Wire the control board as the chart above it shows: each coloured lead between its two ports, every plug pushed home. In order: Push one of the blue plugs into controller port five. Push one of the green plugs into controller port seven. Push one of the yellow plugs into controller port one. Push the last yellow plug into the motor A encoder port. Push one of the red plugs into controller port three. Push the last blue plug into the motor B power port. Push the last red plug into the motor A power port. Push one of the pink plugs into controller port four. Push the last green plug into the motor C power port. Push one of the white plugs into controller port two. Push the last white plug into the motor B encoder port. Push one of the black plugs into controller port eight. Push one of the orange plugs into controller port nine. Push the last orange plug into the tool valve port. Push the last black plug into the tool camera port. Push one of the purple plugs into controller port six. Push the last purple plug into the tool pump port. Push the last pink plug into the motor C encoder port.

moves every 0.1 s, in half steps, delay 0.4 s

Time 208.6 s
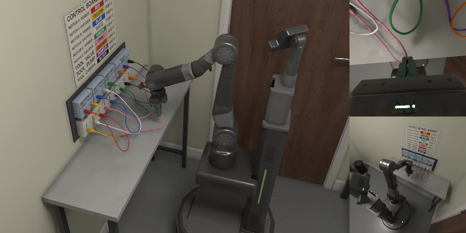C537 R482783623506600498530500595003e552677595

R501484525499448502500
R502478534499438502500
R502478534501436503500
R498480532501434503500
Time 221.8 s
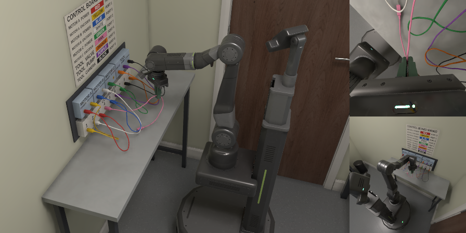C537 R480764635500600500439500579003e558676595

R506480496497498505500
R512462497493500510500
R514454498492500512500
R512456497492500512500
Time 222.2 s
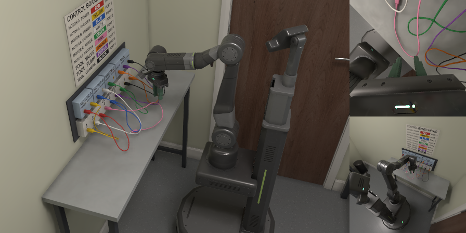C537 R480764635500600500439500579030e558676595

R506474496
hold
hold
R500500500
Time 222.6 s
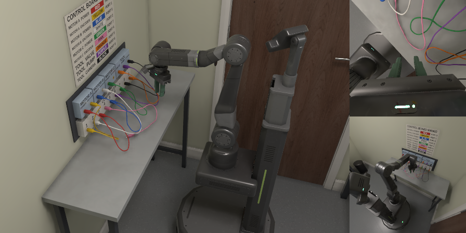C537 R483756635493600496438499579030e566676592

R499504497499500502490
R494526484497496505500
R490552471495492511500
R486572460493490514500
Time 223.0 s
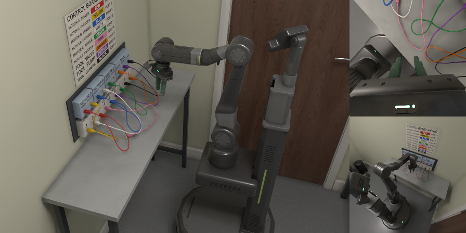C537 R483754634491599494438499579030e566676592

R481578456492490516500
R474574452493492514500
R463568452493492514500
R456566453494492513500
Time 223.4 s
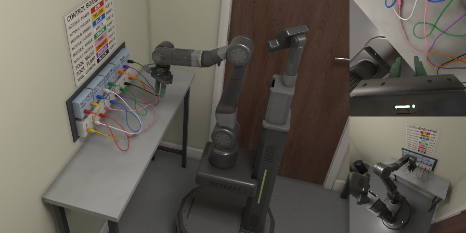C537 R481762630486599491435498576020e566676592

R453566458496494509500
R460558472497498505500
R470546488
R486524496499500502500
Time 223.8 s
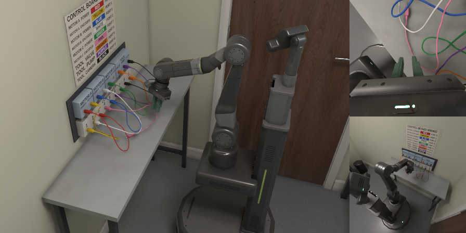C537 R476776621477596485431495573020e563676593

R496506498
hold
hold
R496516498
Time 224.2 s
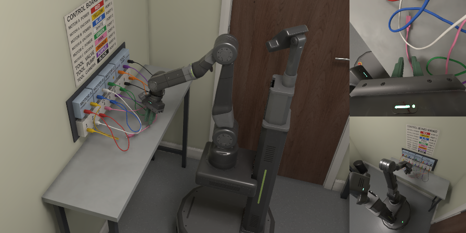C537 R467790615474595483430494571020e550677596

R494530495
R493532492
R494526493
R495516496
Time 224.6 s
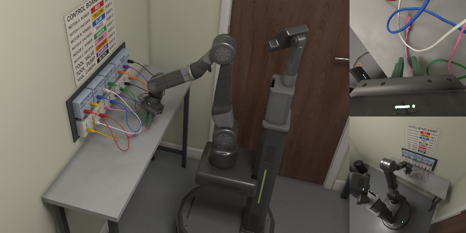C537 R467790615473595483430493571020e549677596

hold
hold
R498502499500500500480
hold
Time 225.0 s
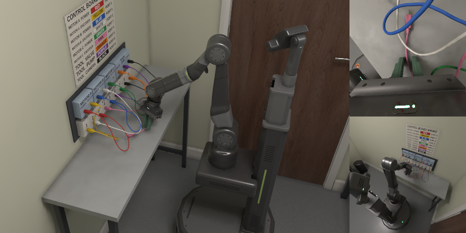C537 R465797613474595483430493571020e544678597

hold
hold
hold
R500500500
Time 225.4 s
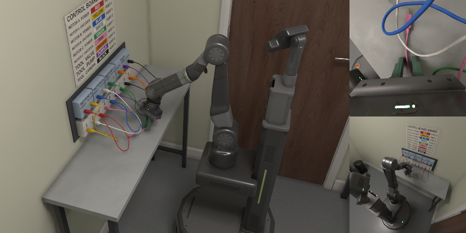C537 R465797613474595483430494571020e543678597

hold
hold
hold
R519496492504470497500
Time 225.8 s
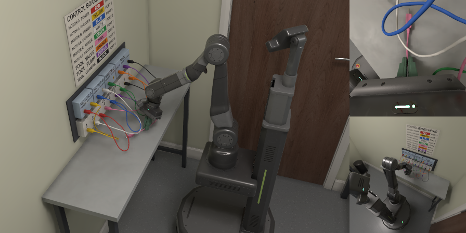C537 R465797613474595483430494571003e543678597

R539492483505442494500
R541494473508430493500
R536498466511430492500
R529504463512436493500
R522506464512446494500
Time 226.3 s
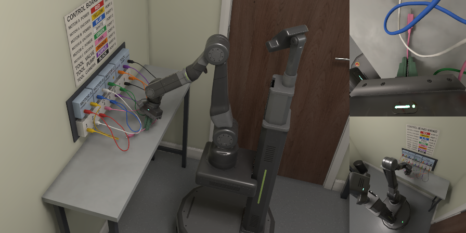C537 R468796612478596481420494559003e545678597

R511504476506468496500
hold
hold
R500500500500500500500
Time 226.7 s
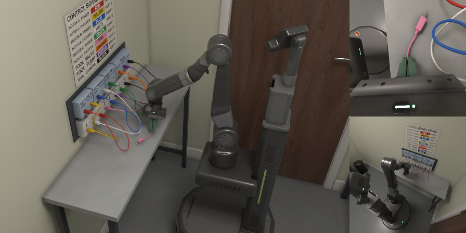C537 R475796605493598481401496513003e545677595

hold
R500500500500500500522
hold
hold
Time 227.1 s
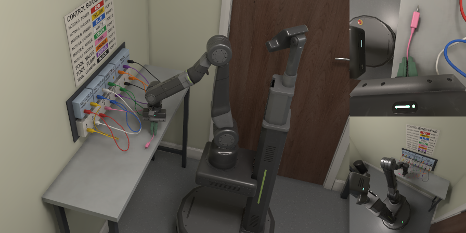C537 R476797603496598483400497504003e545677594

hold
R503498499
hold
hold
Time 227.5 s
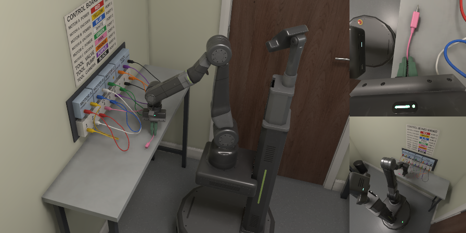C537 R476797603496598483400497504013e545677594

R500500500
hold
hold
R495472487500508500500
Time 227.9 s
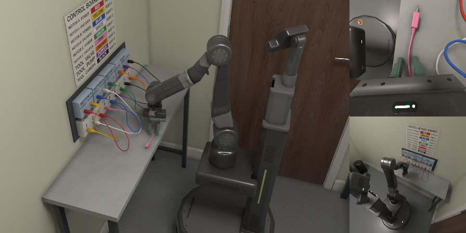C537 R476797603496598483400497504025e545677594

R490446469500516500500
R485448442501524498500
R478466425500528496500
R477480427498524495500
R482488440497520496500
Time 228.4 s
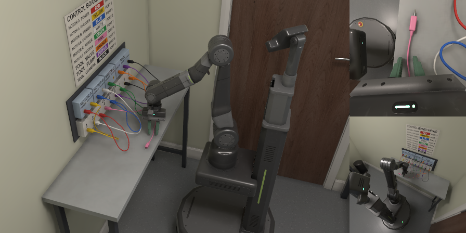C537 R475791599495598483401497510025e550677594

R489494466
R496498489
hold
hold
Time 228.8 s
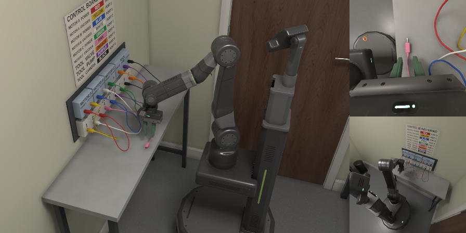C537 R470786585495599484404500528025e551677592

hold
hold
R502500501
hold
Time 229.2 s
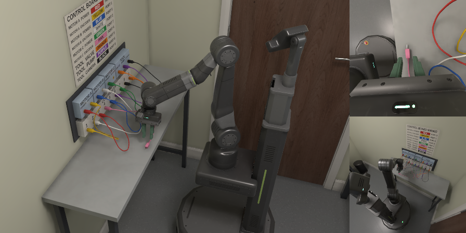C537 R470786583495598483404500529025e550677591

hold
R499524497
R499548493497500501500
R497552492
R499542493
R500524496
hold
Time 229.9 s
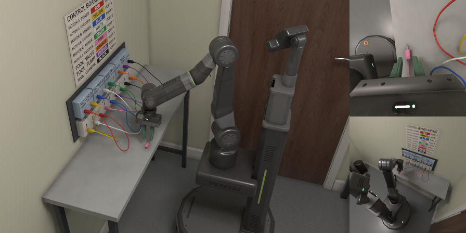C537 R470791582495598483404500529025e547677591

R502500501500498500500
hold
hold
R500498500500500500475
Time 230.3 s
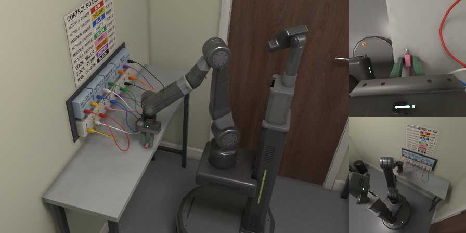C537 R469797581495598482404500529025e542678590

hold
hold
hold
hold
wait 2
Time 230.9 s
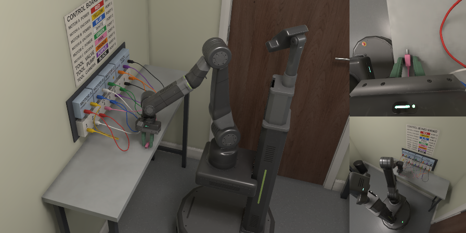C537 R469797581495598482404500528016e542678590

hold
R506470507500508500500
R511436519500520500500
R517410539500536500500
R522400557500550500500
R524400571501560498500
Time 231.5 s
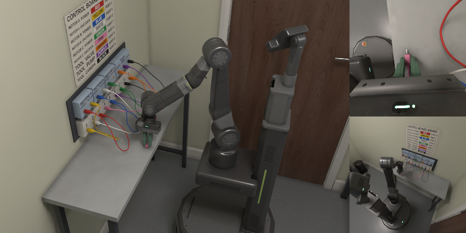C537 R469796582495598482404500529013e542678590

R520402578503566499500
R512404583503566499500
R505406588501566498500
R497408591501566498500
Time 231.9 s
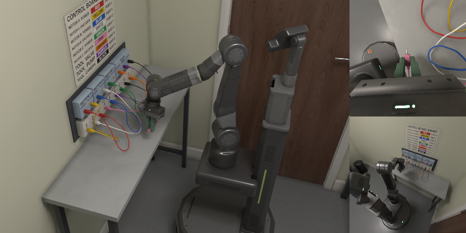C537 R474774593489598485421500561013e564676594

R488410592501564498500
R472418593501562498500
R453432595501560498500
R428458587500554500500
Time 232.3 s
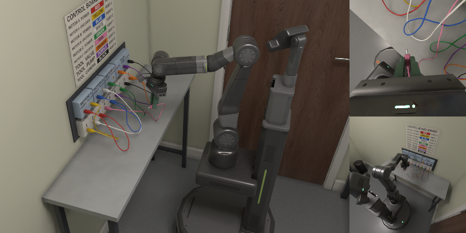C537 R475753612483598493460500592013e572677593

R404482581502544501500
R392496575503538499500
R392504569502534501500
R404528554501524503500
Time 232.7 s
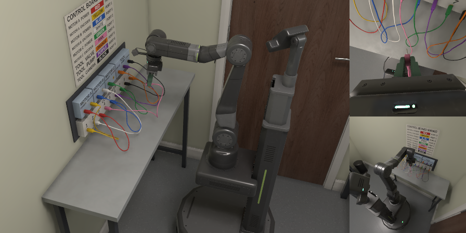C537 R466738632483598500503501600013e560676594

R419548539501514503500
R437544526
R453530515
R475516506500500500500
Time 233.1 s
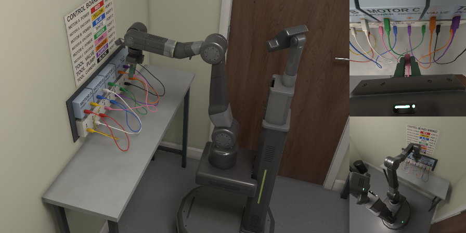C537 R443740646484599505528500596013e536680602

hold
hold
hold
hold
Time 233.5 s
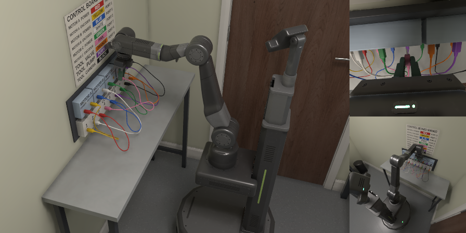C537 R433747650484599505530500595013e525683605

hold
hold
hold
R502498496
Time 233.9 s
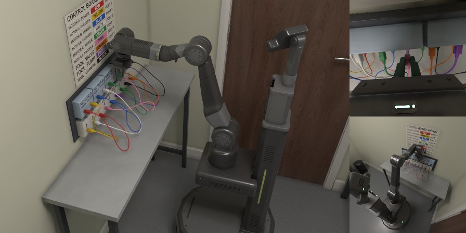C537 R433747650484599505530500595013e525683605

hold
R503498499
hold
R500496500
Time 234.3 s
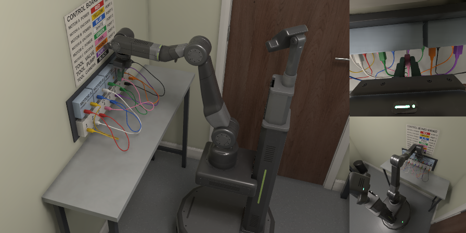C537 R433747650484599505530500595013e525683605

R496496503500498500500
R494498504
R494498504
R492496503
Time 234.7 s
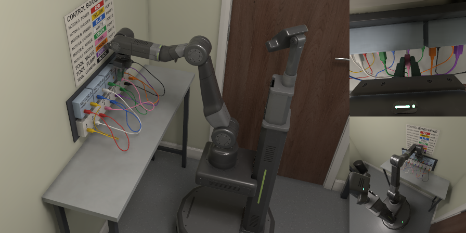C537 R433747650484599505530500595013e525683605

R492498503
R492498503
R492498503
R489498504
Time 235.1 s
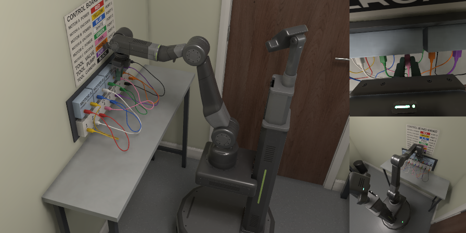C537 R431747651484599505529500596013e522684606

R489498504
R488498503501500503500
R485498504
R489498504
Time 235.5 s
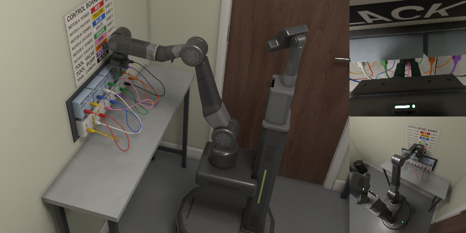C537 R429747651484599505529500596013e520685606

R497498501
R500498500
R502498501
hold
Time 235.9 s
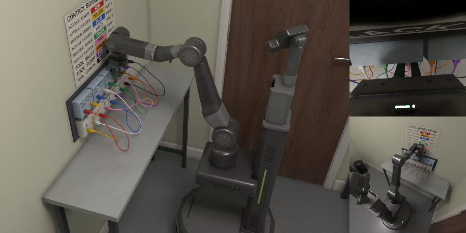C537 R428747652485599505529500596013e519686607

hold
R500498500500500500522
hold
hold
hold
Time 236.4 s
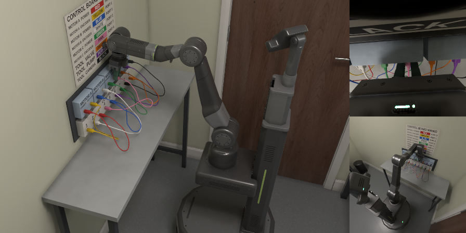C537 R428747652484599505529500596013e520685607

hold
hold
R505486498
R512458499
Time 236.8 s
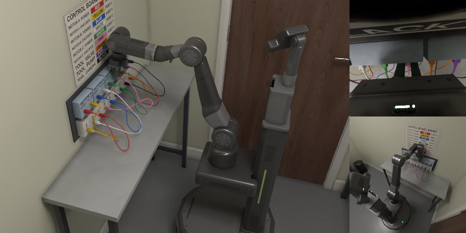C537 R428747652484599505529500596032e520686607

R528436507501500503500
R559430526
R587438546502500505500
R600456560501500507500
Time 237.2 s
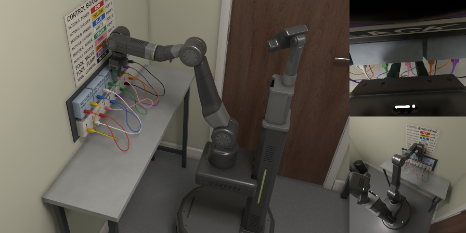C537 R428743652484599505529500596035e520685606

R606472566502500505500
R605482567502500505500
R605486567502500505500
R607488568502502505500
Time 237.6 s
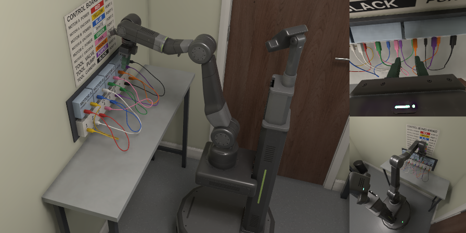C537 R445731661480598506529500596035e534681606

R607488568504502506500
R607486568504500506500
R604486569503500504500
R604488569503500504500
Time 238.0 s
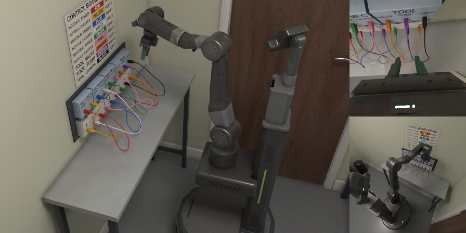C537 R468728676475597507529501596035e546678605

R602490566502500505500
R595490561502500505500
R582490552503502504500
R562492538503502504500
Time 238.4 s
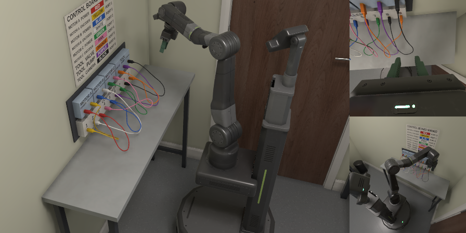C537 R491725691471595508529501596035e553677605

R539494525
R519498511
hold
hold
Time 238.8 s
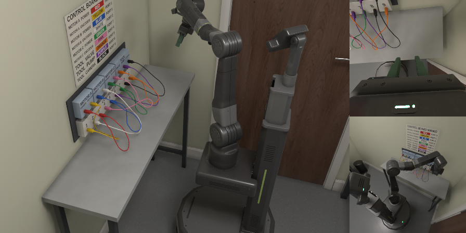C537 R508723703467594510530501595035e555677608

hold
hold
hold
R497498496
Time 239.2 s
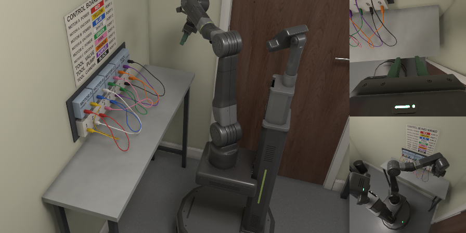C537 R511723705467594510530500595035e555677609

hold
hold
hold
hold
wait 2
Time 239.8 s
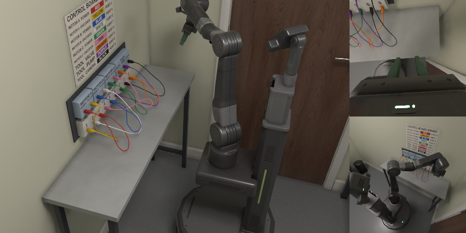C537 R511723704467594510530500595035e555677609

hold
hold
hold
hold
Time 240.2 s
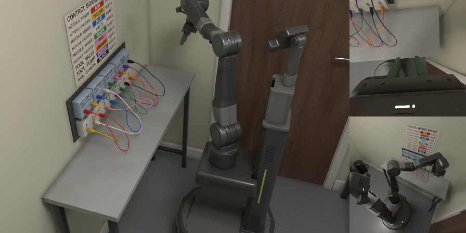C537 R511723704467594510530500595035e555677609

hold
hold
hold
hold
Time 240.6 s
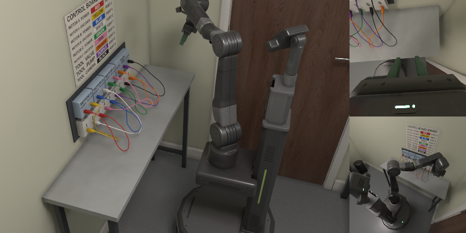C537 R511723704467594510530500595035e555677609

done
